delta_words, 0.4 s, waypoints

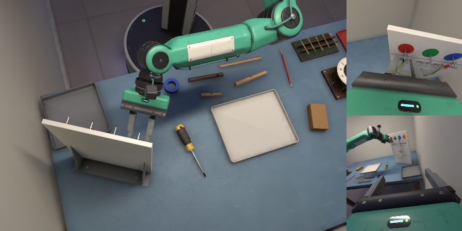R -416 735 751, 39 18 -90, -92 4 -39, 110. L -34 744 204, -17 58 -80, -98 0 21, 34. Camera 1039, 7 94 34, 100 -7 0

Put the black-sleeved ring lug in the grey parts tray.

R right 0 tipaway 0 L right 0 tipaway 0 close 34
